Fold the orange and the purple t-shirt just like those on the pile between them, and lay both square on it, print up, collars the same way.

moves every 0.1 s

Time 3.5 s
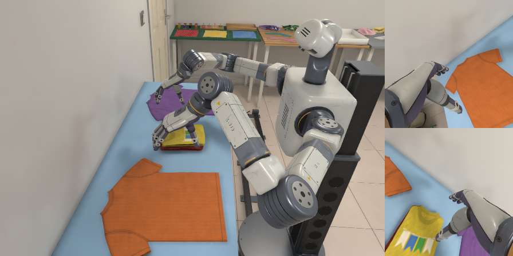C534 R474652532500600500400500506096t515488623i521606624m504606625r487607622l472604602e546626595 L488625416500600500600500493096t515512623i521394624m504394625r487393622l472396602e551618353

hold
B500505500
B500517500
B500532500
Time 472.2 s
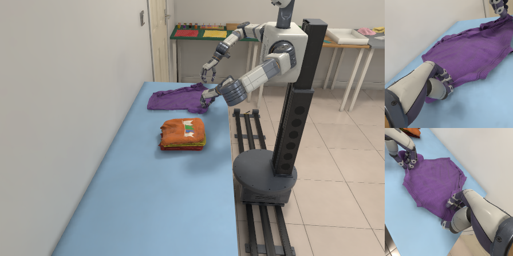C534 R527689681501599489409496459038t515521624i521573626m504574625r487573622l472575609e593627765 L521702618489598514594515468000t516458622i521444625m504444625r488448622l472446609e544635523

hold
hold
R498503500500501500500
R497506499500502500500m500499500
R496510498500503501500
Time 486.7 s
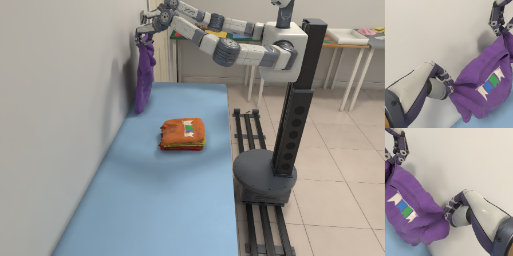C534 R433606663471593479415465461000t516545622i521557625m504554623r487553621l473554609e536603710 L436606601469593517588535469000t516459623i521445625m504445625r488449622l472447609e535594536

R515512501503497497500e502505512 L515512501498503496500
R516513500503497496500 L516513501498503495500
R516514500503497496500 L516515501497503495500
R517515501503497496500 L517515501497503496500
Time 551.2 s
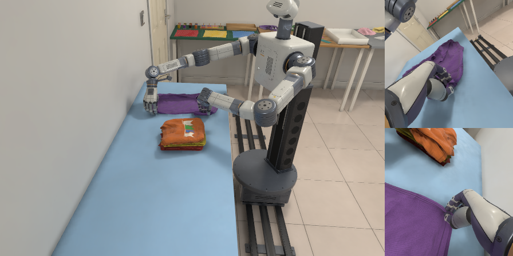C534 R446702599508600506488507401002t517542621i521558623m504560624r488559621l472561609e512642659 L522702594509598517507516402004t516459621i521441624m504439624r487440621l472438609e579653510

Lt500496499r500502500l500503500
Ri500497500r500499500l500499500 Lm500501500
R500499500t500503500m500499500 L500499500t500496499m500501500r500502500
R500497500 L500496501i500504499m500502500l500501500
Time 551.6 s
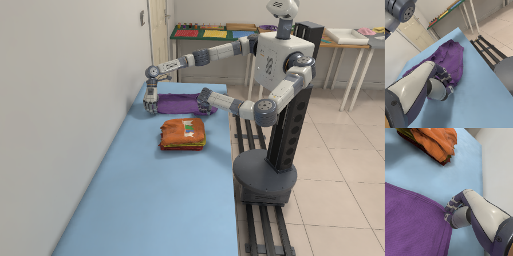C534 R446702600508599507488508401001t516543621i521558624m504559624r488557621l472559609e512642659 L522701594509598517507516402003t516459621i521441624m504440624r487442621l472441609e579653510

R500494501t500504499i500496499m500498500r500499500l500499500 L500492501t500496499
R500492502m500498500r500498500l500498500 L500490502t500495499r500501500l500501500
Rt500504499i500495499m500498500 L500493502i499505499m500501500l500501500
Rr500498500l500498500 L500497501m500501500r500501500l500501500
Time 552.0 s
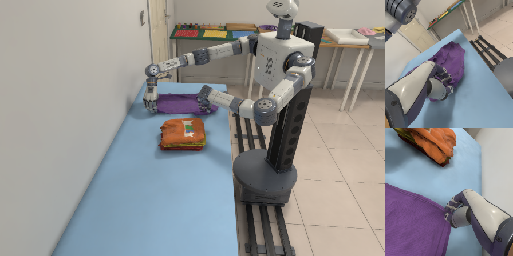C534 R446700600508599507488508401000t516544621i521558625m504557624r488556621l472557609e512641661 L522698595509598517507516402001t516458622i521441624m504442624r487444621l472442609e578652510

R500500500t500505499m500499500 Lt501495498m500502500r500502500l500501500
Ri499494498m500498500r500498500l500498500 Lt501494498i500506499l500502500
Rt500506498 Lm500502500
Ri499493498 Lt501493498i500506498r500501500
Rm500498499r500499500 Li500507498m500502500r500501500l500501500
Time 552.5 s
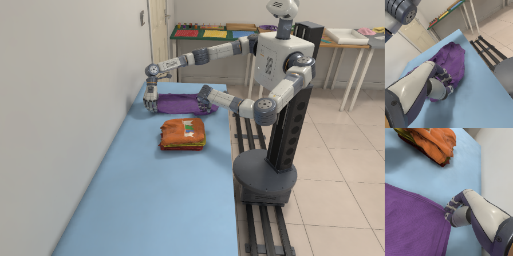C534 R446700600508599507488508401000t516544622i521558625m504556624r488553621l472555609e511641661 L522698595509598517507516402001t516458622i521442625m504444624r487446621l472444609e578652510

L500499500r500502500
R500499501i500492498l500499500 L500496501t501492497m500502499l500501500e498494499
R499497502499499500500t500507498 L499492503499500500500m500502499l500501500
R499495504498499501500 L499488506497500500500i499507497
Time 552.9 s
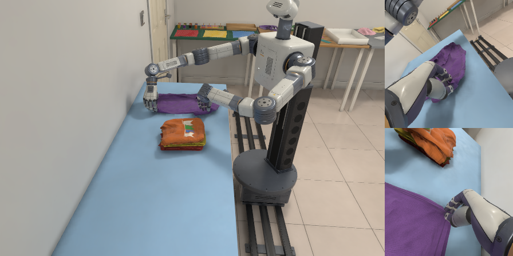C534 R446699601508599507488507401000t516544622i521557626m504556624r488553621l472554609e511641661 L522697595509598516507516401000t516458622i521442625m504445624r487447621l472445609e578650510

R499494504497499501500m500497499r500499500 L500485510496500500500
R499494507496499500500i499492497l501499500 L499482513495500500500
R499494509496499500500t500508497r500499500 L499481517493500499500
R499494510497498500500r500499500 L498482521491500499500
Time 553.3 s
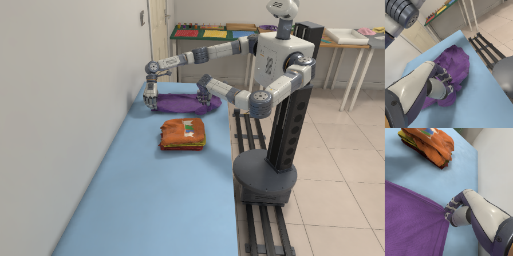C534 R445696603507600501490502400000t516544622i521557626m504555624r488552621l473553609e511641666 L522689601510599507507507400000t515458622i521442625m504445624r487447621l472445609e573644513

R498494511497498500500i500491497 L498484525490500499500
R498495512496498500500t501508497 L498487528490500499500
R499497514496497500500 L498491529489500499500e477477528
R499498514495497500500 L498495530489500499500
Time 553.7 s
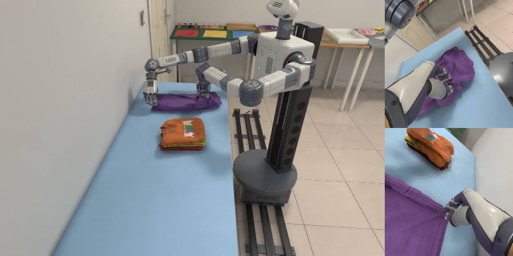C534 R445695608507600496494497400000t516544622i521557626m504555624r488551621l473553609e511642671 L521684612511599492507491401000t515458622i521442625m504445624r487447621l472445609e563635523

R498499515495498501500 L497499530490500500500
R498501515495498500500 L498504531490500500500
R498503514495498500500 L498507529491500500500
R498504512496498500500 L498509526492500499500
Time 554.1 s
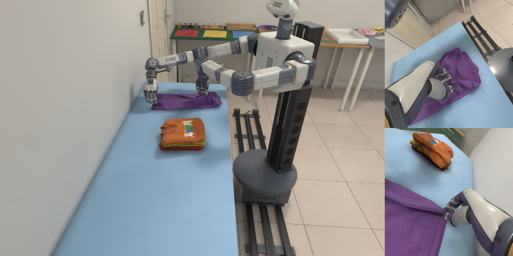C534 R444695613507599490497490401000t516544622i521557626m504555624r488551621l473553609e511644676 L520685622511597480507479403000t515458622i521442625m504445624r487447621l472445609e555630538

R498504510497499500500 L498510520493500499500
R499504508498499500500 L499510516494500500500
R500504506 L499509511496500500500i500507498
R500503504499499500500 L500508508497500500500e498508511
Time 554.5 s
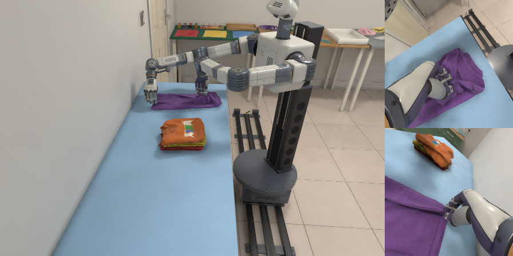C534 R443697617507599487498487401000t516544622i521557626m504555624r488551621l473553609e512645677 L520690629512595471507470405000t515458622i521442625m504445624r487447621l472445609e552630548

R500502503e500498501 L500506505e498511507
hold
L500500501
hold
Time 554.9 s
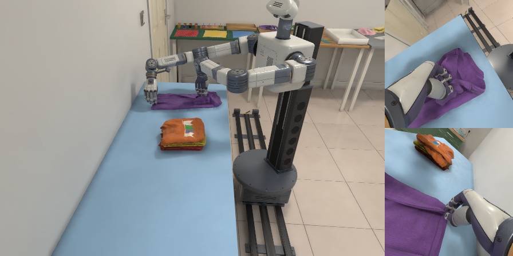C534 R443697618507599486499486401000t516544622i521557626m504555624r488551621l473553609e511644678 L520691630512595470507469405000t515458622i521443625m504445624r487447621l472445609e552633550

hold
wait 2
R500501501 L500502502499500500500
R499502503499500500500 L499503504
R499503506499499500500 L499505507498500500500
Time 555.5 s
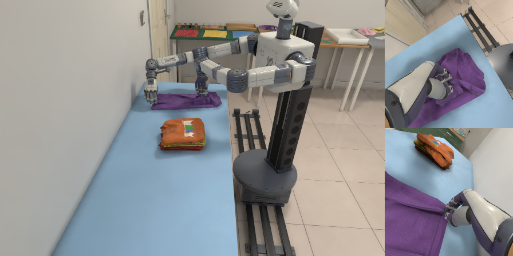C534 R443697618507599486499486401000t516544622i521557626m504555624r488551621l473553609e512645678 L520691631512594469507468405000t515458622i521443625m504445624r487447621l472445609e552633551

R499503508499499500500 L499507508497500500500
R500503508499499500500 L500509508
R500503508498499500500 L499509507498500500500e499509511
R499503506 L499508506e500513509
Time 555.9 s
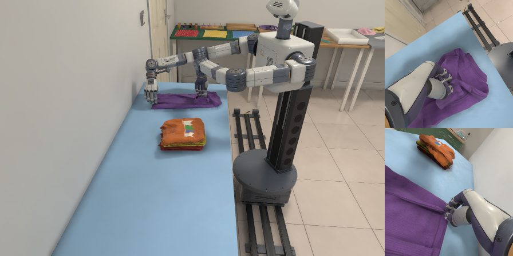C534 R443699621507598484500484401000t516544622i521557626m504555624r488551621l473553609e512646679 L519695634512593466507465407000t515458622i521443625m504445624r487447621l472445609e551635556

R499503505499499500500 L500507506499500500500e500512509
R500502504 L500506504
R500502503499499500500 L500505503
hold
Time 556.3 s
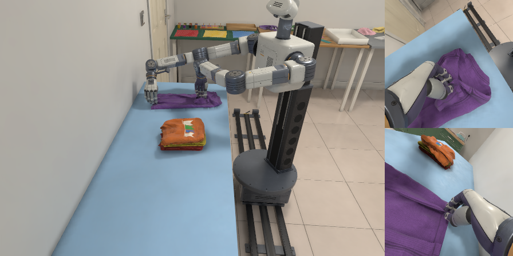C534 R443700623507598483502483402000t516544622i521557626m504555624r488551621l473553609e512646678 L519697636513593465507464407000t515458622i521443625m504445624r487447621l472445609e551638558

hold
hold
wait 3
R499500501
hold
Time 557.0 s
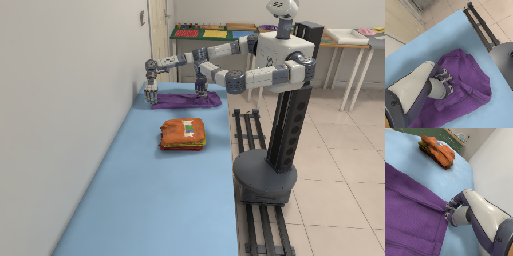C534 R443700623507598482502482402000t516544622i521557626m504555624r488551621l473553609e512646678 L519697636512593465507464407000t515458622i521443625m504445624r487447621l472445609e551638558

hold
hold
R501499501
R501499503
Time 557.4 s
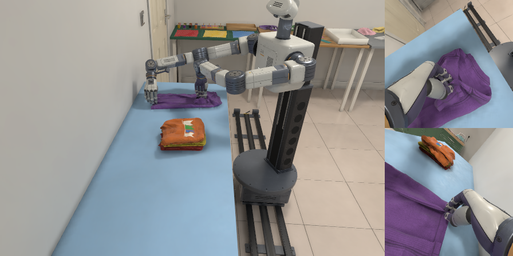C534 R443699623507598482502482402000t516544622i521557626m504555624r488551621l473553609e512646678 L519697636512593465507464407000t515458622i521443625m504445624r487447621l472445609e551638558

R500501506t500504499i499494498m500499500r500502500l499502500 L500499498502500500500t501496498i499504498m500499500r500498500l500498500
R500502507t499494501i499501499m500504501r500508500l499508500 L500498496503500500500t500505501i500498500m500495501r500492501l500493500
R500502507501500500500t499487502i500506500m500508501r500507499l498511500 L500498495505500500500t500512502i500493500m500490501r500489500l500491500
R500501507502500500500i500505500m500506501r500508500l499508500 L500498495505500500500t500513502i500493501m500492501l500492500
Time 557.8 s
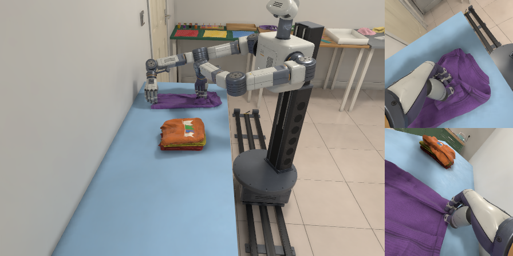C534 R443700626507598483502483401010t515535624i521560625m504560625r488558621l471562609e512646680 L519697634512595470507469405013t515466624i521439625m504438625r487439621l472438609e552639555

R500501507503500500500t500489501i500507500m500507500r500509500l500507500 L500496495508500501500t500513501i500491500m500491500r500491500l500490500
R499501507503500500500l501505500 L500493494511500501500t500506500i500495500m500496500
R499501507503500500500t500495500i500505500m500505500r500506500l501505500 L499491491513500501500t500507500i500493500m500493500r500492500l501491500
R500500508t500496500i500504500m500504500r500505500l501505500 L497489490514500501500
